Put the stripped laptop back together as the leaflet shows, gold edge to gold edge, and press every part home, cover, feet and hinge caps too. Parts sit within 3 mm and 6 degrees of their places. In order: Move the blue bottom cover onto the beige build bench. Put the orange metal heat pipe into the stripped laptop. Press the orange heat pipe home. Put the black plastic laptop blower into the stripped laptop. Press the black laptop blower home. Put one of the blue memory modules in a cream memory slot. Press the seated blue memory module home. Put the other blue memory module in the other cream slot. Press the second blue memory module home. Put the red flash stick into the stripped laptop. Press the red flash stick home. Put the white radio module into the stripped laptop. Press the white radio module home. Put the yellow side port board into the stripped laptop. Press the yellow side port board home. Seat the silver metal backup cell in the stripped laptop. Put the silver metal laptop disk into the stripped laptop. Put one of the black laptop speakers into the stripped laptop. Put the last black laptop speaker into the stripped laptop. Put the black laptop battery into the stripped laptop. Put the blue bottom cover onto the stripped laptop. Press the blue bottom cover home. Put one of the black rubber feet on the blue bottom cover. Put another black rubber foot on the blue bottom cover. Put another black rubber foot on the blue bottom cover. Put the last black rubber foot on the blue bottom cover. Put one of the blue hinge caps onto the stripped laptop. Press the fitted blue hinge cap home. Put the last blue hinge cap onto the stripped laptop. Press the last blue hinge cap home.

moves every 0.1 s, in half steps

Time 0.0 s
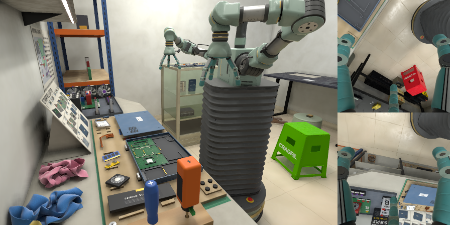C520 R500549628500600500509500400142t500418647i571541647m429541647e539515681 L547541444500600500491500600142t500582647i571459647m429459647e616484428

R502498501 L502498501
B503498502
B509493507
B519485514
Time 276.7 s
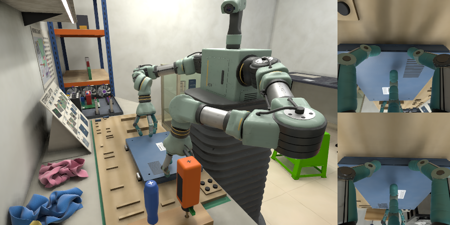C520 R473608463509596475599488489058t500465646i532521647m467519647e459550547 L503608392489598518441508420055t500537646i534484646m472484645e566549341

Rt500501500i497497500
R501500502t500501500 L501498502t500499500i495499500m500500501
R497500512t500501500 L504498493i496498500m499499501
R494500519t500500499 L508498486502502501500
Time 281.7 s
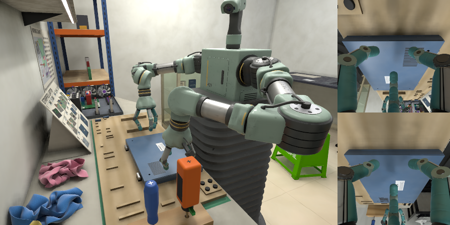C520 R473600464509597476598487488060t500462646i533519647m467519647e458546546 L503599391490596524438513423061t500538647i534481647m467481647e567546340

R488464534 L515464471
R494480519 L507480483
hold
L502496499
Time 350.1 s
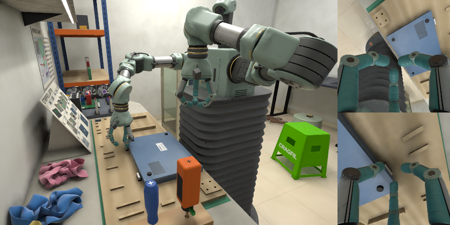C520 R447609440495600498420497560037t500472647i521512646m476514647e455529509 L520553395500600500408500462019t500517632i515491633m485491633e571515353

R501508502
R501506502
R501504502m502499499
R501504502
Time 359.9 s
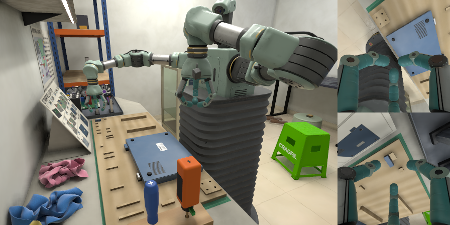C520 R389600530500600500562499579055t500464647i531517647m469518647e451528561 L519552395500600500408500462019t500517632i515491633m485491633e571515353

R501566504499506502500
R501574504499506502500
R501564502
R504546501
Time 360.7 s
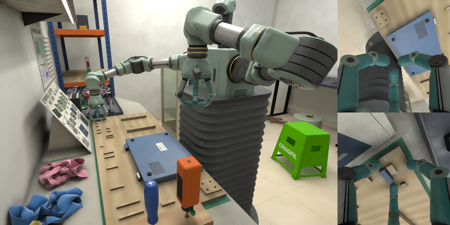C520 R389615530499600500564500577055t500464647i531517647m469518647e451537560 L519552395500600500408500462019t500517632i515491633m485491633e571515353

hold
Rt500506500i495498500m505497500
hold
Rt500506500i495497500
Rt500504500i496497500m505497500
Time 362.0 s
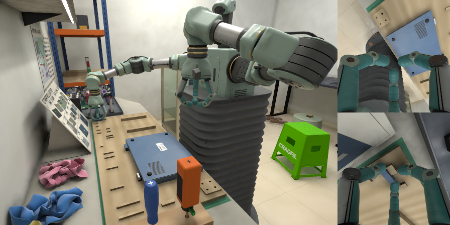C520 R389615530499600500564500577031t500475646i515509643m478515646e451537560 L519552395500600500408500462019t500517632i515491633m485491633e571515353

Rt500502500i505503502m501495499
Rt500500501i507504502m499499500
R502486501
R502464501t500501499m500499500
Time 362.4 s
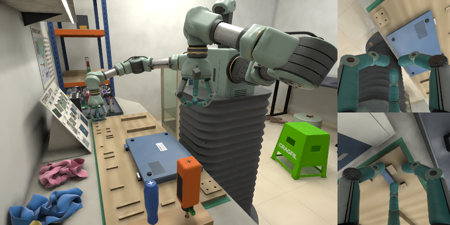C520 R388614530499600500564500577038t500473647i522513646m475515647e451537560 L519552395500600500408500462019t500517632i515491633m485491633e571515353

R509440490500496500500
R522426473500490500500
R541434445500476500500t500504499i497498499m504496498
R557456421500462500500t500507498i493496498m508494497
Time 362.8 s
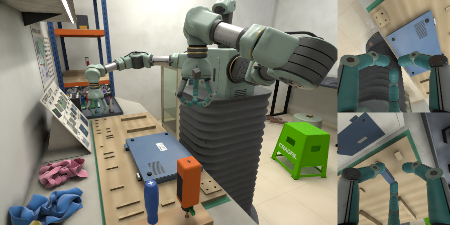C520 R392603525499600500558501582037t500474646i522513645m476515646e451530562 L519552395500600500408500462019t500517632i515491633m485491633e571515353

R568478403501452498500t500509497i490494496m511492495
R573492394501446498500t500507498i494496498m509493497
R573496392501444498500t500505499i499499500m505493498
R573496392500444500500t500504499i503502502m502493499
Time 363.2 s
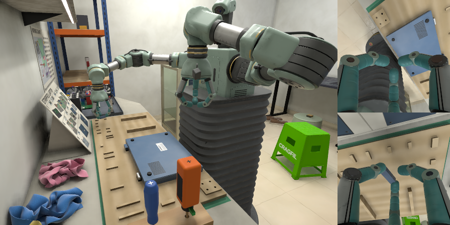C520 R404602507500600500529500596030t500475647i515509643m478515646e451527559 L519553395500600500408500462019t500517632i515491633m485491633e571515353

R573494392500446500500t500503499i505503502m501494499
R575494393498446499500t500502499m500495499
R573494392498444499500i504502501m501496499
R573496394498444499500t500502499m501497499
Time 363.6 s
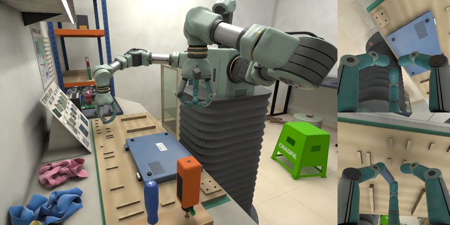C520 R416601488499600500497500600036t500474647i520512645m476514647e449525550 L519553395500600500408500462019t500517632i515491633m485491633e571515353

R573496394500444500500i502501501
R573496394500446500500t500501500i502501501m501498500
R573496394501446498500t500502499i501500500m503498499
R573496394499446498500m503497499
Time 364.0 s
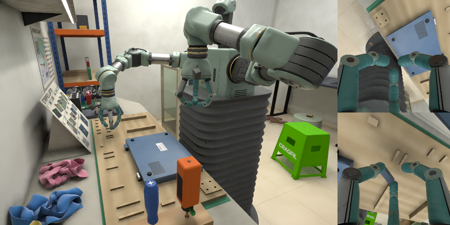C520 R428601469500600500465500594037t500474646i522512646m475515647e449524536 L519553395500600500408500462019t500517632i515491633m485491633e571515353

R575496395498444499500
R573496394498444499500t500503500i499500500m504496499
R572496396500446500500t500505499i496498499m506495498
R569494399500448500500
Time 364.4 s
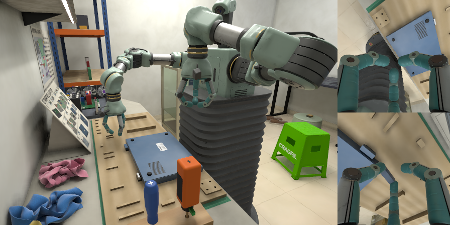C520 R439601453500600500439500579036t500474647i521512645m476514647e452524520 L520553395500600500408500462019t500517632i515491633m485491633e571515353

R563496412500454500500i498499499m504496498
R549496431498462499500t500503499i501501500m503496499
R534496456498474499500t500502499i502502501m501496499
R517496478i503502501m501497499
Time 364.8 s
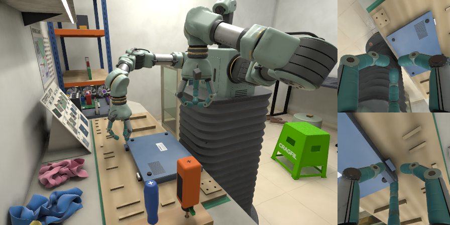C520 R448601439501600500421500562035t500474647i520512645m476514647e456524507 L520553395500600500408500462019t500517632i515491633m485491633e571515353

Rt500502499m501497499
hold
Rt500501500
R503498503t500502499m503497499
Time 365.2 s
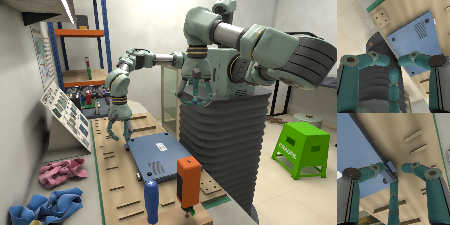C520 R449601438501600500421501561037t500473647i521513646m476514647e456524506 L519553395500600500408500462019t500517632i515491633m485491633e571515353

Rt500503499i499499500m504496499 B500503500
B500511499
B501522499
B501534498
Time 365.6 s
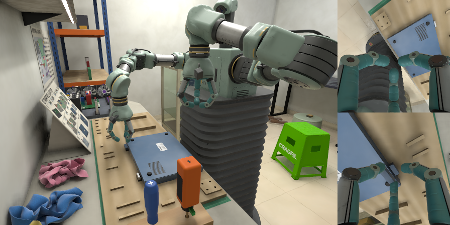C520 R450601434501600499421501561036t500474646i521512646m476514647e458524502 L521552391500600500408500462019t500517632i515491633m485491633e573515349

Rm502497499 B501544498
Rt500502500i501501500m501497499 B502552497
Rm501498499 L505498497500500500500 B502556497
Ri502501500 B502558497
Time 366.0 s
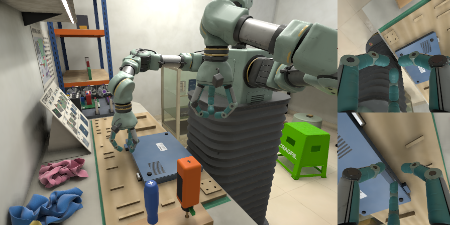C520 R457601415501600500421500562037t500473647i521512646m476514647e466524484 L528553372500600500407500463019t500517632i515491633m485491633e579515329

Rt500502499 B502556497
L500496506 B502553497
B501547497
Rt500503499i498499500m504497499 B501538498
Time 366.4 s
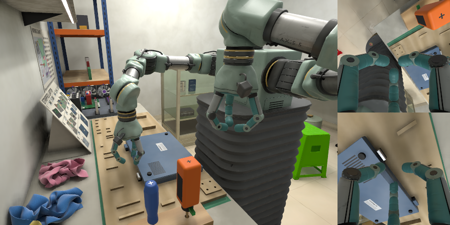C520 R465601394501600500422500563038t500474647i522513646m475514647e473524464 L535553349500600500407500464019t500517632i515491633m485491633e585515309

Rt500504499i496498499m506496498 B501527499
Rt500505499i496498499m506495498 B500516499
Rt500504499i498499499m504495498
Rt500503499i501500500m502496499
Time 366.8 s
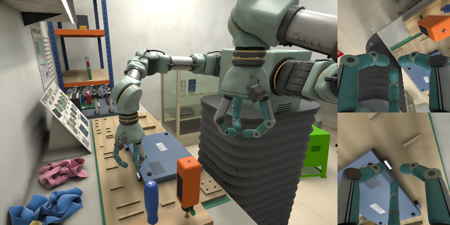C520 R467601389501600500422500563034t500474647i519511645m477515646e476524458 L537553344500600500407500464019t500517632i515491633m485491633e587515301

Rt500502499i502501501m501496499
Rm501497499
Ri502501501
Rt500501500m501498500
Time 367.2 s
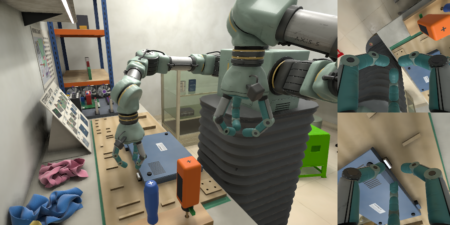C520 R467601389501600500422500563036t500474647i521512646m476515647e476524457 L537553344500600500407500464019t500517632i515491633m485491633e588515301

hold
hold
Ri501501500
hold
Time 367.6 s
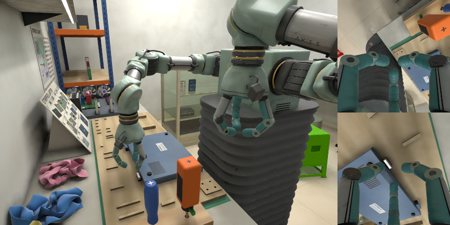C520 R467601389501600500422501563038t500473647i522513646m475515647e476524457 L537552345500600500407500464019t500517632i515491633m485491633e587515301

hold
hold
R504512501
R506528502499502502500
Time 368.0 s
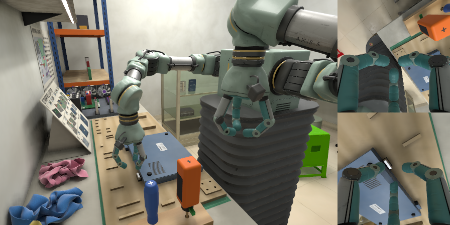C520 R467601389501600500422500563038t500473647i522513646m475515647e476524457 L537553344500600500407500464019t500517632i515491633m485491633e588515301

R507538504
R505536504
R503522503
hold
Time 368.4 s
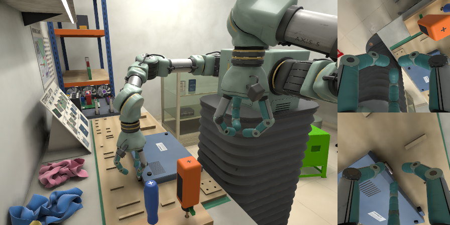C520 R468608389500600500423500563038t500473647i522513646m475515647e476528457 L537553344500600500407500464019t500517632i515491633m485491633e587515301

R501502502500500500500
R501498502
hold
R501498502500498500500
R502500501501490498500
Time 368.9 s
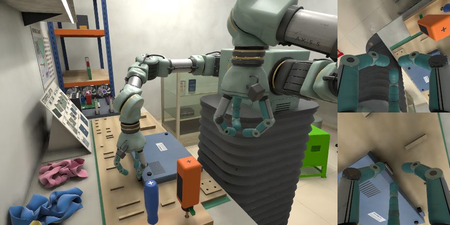C520 R468608389500600500423500563038t500473647i522513646m475515647e476529456 L537553344500600500407500464019t500517632i515491633m485491633e587515301

R502506501499482498500
R502508501499484498500
R501510502499488498500
R501508502
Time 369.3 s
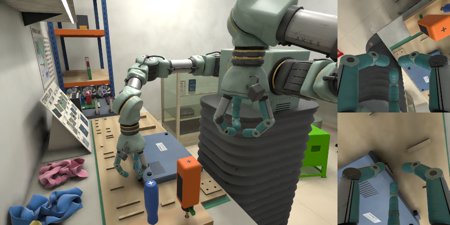C520 R468609389501600500417501556038t500473647i522513646m475515647e477530456 L537553344500600500407500464019t500517632i515491633m485491633e587515301

R503506503
R503504503
R503504503
R503504503
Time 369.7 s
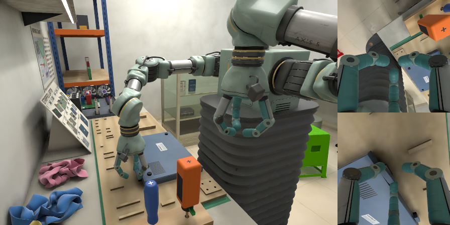C520 R468611389502600500417502555038t500474647i522513646m475515647e477531456 L537553344500600500407500464019t500517632i515491633m485491633e587515301

R501504502
R501504502
R503504503
R503504503
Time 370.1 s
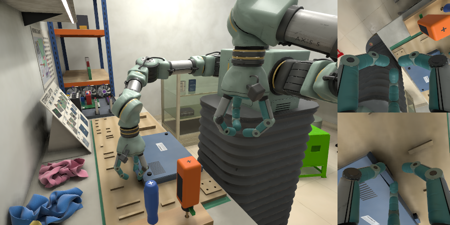C520 R468611389502600500417502556038t500474647i522513646m475515647e477531456 L537552344500600500407500464019t500517632i515491633m485491633e587515301

R501496502
hold
hold
hold
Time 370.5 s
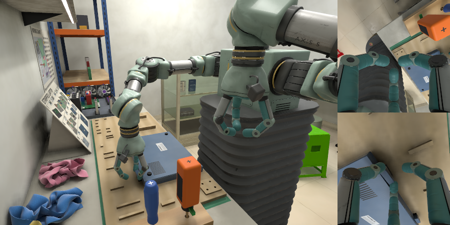C520 R468611389502600500417502556038t500474647i522513646m475515647e477531456 L537553344500600500407500464019t500517632i515491633m485491633e587515301

hold
hold
R503498505m501499499
Rm501500500
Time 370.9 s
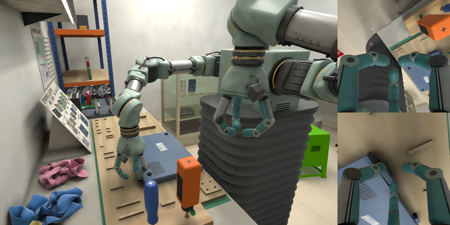C520 R468611389502600500417502555038t500474647i522513646m475515647e477531456 L537553344500600500407500464019t500517632i515491633m485491633e587515301

Rt500499500i501501500m499501500
Rt500497500i503502500m498501500
Rt500495500i504502500m496502500
Rt500493500i505502500m496502500
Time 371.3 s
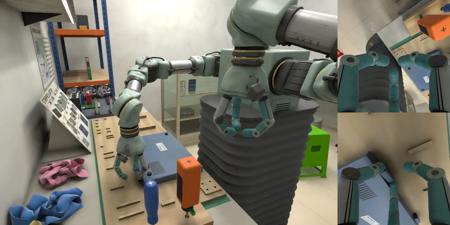C520 R468611389502600500417502556043t500473646i525515646m472517647e477531456 L537553344500600500407500464019t500517632i515491633m485491633e587515301

R503498503500500500500t500492500m498501499
Rt500492501
Rt500492501i501501500
Rt500492501m500499500
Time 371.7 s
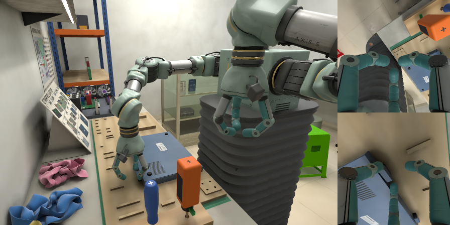C520 R467611389501600500417501556048t500469645i528516646m471517646e477531456 L537553344500600500407500464019t500517632i515491633m485491633e588515301

R508494500t500492502
R508490500t500492502
R508482502t500492502
R508474502
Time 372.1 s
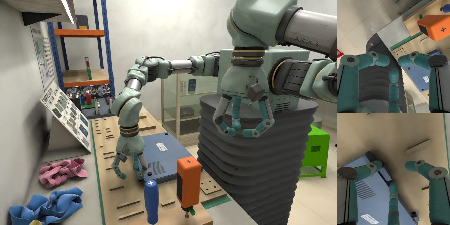C520 R467610389501600500417501556050t500467646i528516646m471516646e477530456 L537553344500600500407500464019t500517632i515491633m485491633e588515301

R508470502
hold
R503488503t500499500
Rt500504499
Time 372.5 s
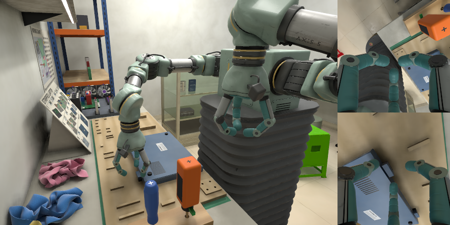C520 R468607389502600500417501556054t500462647i528516646m471516646e477528456 L537552344500600500407500464019t500517632i515491633m485491633e588515301

Rt500505499
hold
Rt500502500
hold
R501496504
hold
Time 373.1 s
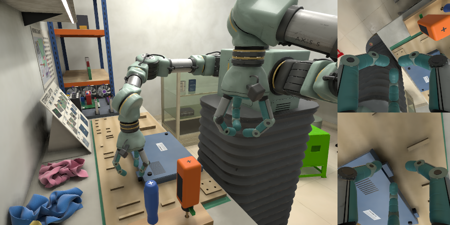C520 R468607389502600500417502556050t500467647i528516646m471516646e477528456 L537553344500600500407500464019t500517632i515491633m485491633e587515301

hold
R501498504
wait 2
Rt500502500i499499500m502499500
Rt500511500i492495500m509495500
R503496503t500512500i491495500m510495500
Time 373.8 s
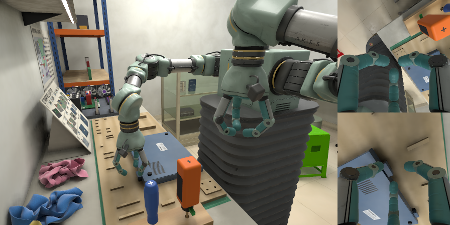C520 R468607389502600500417502556039t500474647i524514646m476514647e476528457 L537553344500600500407500464019t500517632i515491633m485491633e587515301

R505496504t500512500i490495500m510494500
R505496506499500502500t500510500i490495500m510494500
R505498506t500505500i495497500m504498500
R505498506t500504500i496498500m505497500
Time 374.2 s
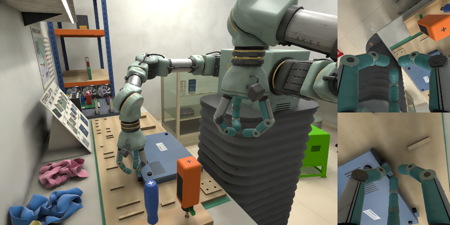C520 R468607389501600500417501556018t500484647i515509646m485508647e476528457 L537553344500600500407500464019t500517632i515491633m485491633e587515301

R505498504t500502499i498499499m503499499
R505498504t500507497i492495496m509495495
R505496504t500501500i500499500m501499500
R505496506t500504499i495497498m506497498
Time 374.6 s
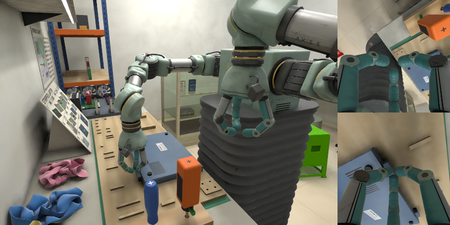C520 R469607390501600500417501556006t500489645i510506644m491505644e476528457 L537553344500600500407500464019t500517632i515491633m485491633e587515301

R505496506499500502500t500508496i491495495m510494495
R503498503t500497501i501501502m497502502
Rm494503503
hold
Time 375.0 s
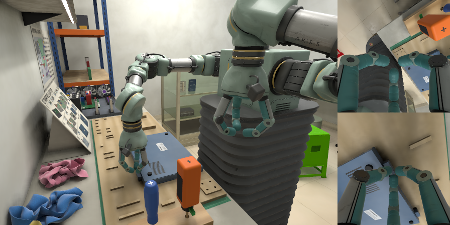C520 R469607390500600500417500556009t500487646i511506646m489506646e476527457 L537553344500600500407500464019t500517632i515491633m485491633e587515301

R501500502
R501502502
R501504502
R501504502
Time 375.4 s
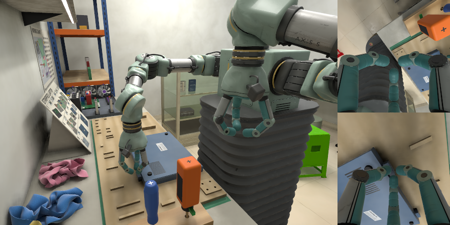C520 R469608390500600500417500556011t500486646i512507647m488507646e476528457 L537553344500600500407500464019t500517632i515491633m485491633e587515301

R501504502
R501504502
R501504502
R501504504
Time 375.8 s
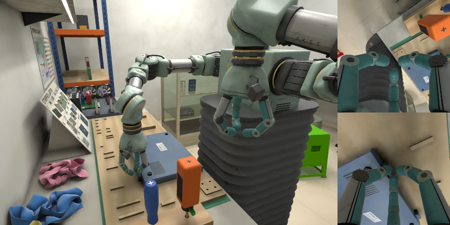C520 R469609390500600500417500556011t500486646i512507647m488507646e476529457 L537553344500600500407500464019t500517632i515491633m485491633e587515301

R501504504
R501504504
R501504502
R501504502
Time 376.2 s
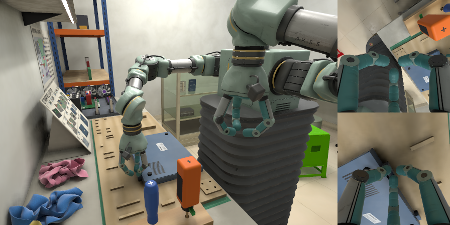C520 R469610390500600500417500556011t500486646i512507647m488507646e476529457 L537552344500600500407500464019t500517632i515491633m485491633e587515301

R501506502
R501508502
R501510502
R501512502
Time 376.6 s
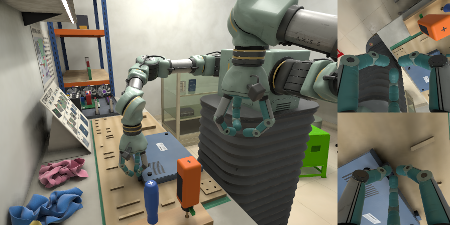C520 R469610390500600499417501556011t500486646i512507647m488507646e476530457 L537552344500600500407500464019t500517632i515491633m485491633e587515301

R501512502
Rm499500501
hold
Rt500499501
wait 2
R501492504m499500502
R503468505
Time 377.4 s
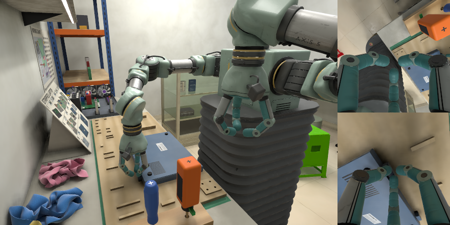C520 R469610390500600500417501556011t500487646i512507647m488507646e476530457 L537552344500600500407500464019t500517632i515491633m485491633e587515301

R504432514t500499501
R505398526m500500499
R510388553t500501500
R513394577502500501500
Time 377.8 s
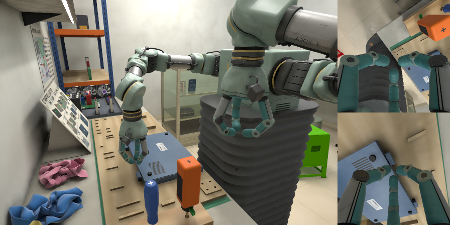C520 R470597393500600499417500556012t500486647i512507647m488507647e475520462 L537553344500600500407500464019t500517632i515491633m485491633e587515301

R516414601502500501500
R517430613
R518440622
R518442624
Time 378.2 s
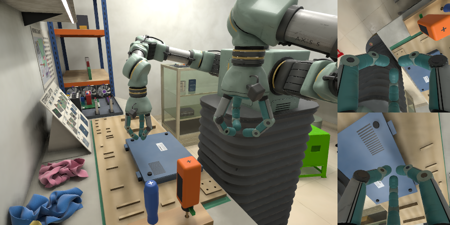C520 R472585409499600500417499556012t500486647i512507647m488507647e473509480 L537552344500600500407500464019t500517632i515491633m485491633e588515301

R518444624
R518444624
R520446625
R520446625
